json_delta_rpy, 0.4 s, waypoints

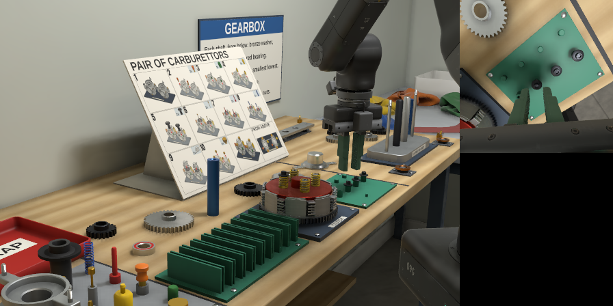R 154 -431 59, 0 0 -100, -96 -29 -1, 20. Base. Camera 544 720 394, -12 -96 -26, -99 12 1

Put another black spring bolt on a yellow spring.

{"arm": {"position": {"x": 0.1, "y": -0.2, "z": -29.7}, "rotation": {"roll": -0.1, "pitch": 0.1, "yaw": 2.2}}, "base": {"forward": 0.0, "left": 0.1, "turn_left": 0.0}}
